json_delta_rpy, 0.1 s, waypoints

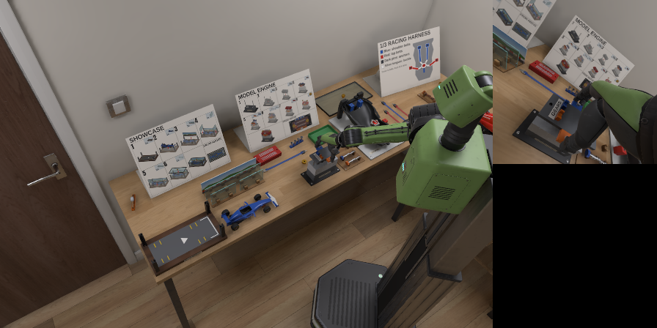R 344 -375 148, 1 -3 -100, 70 -72 3, 86, tips 15 -1 124, 24 100 125, 6 100 125, -10 43 56. Base. Camera 438 816 1447, 14 -62 -77, -98 -22 0

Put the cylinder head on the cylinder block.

{"arm": {"position": {"x": 0.0, "y": 0.0, "z": -25.0}, "rotation": {"roll": -0.7, "pitch": -0.3, "yaw": -0.2}, "grip": 0.74, "thumb": {"thumb_x": 2.0, "thumb_y": 39.7, "thumb_z": -3.9}, "index": {"index_x": -1.1, "index_y": -21.1, "index_z": 2.0}, "middle": {"middle_x": 0.1, "middle_y": -19.5, "middle_z": -0.8}, "ring": {"ring_x": 0.0, "ring_y": 0.0, "ring_z": -0.1}}, "base": {"forward": -0.8, "left": 0.0, "turn_left": 0.0}}
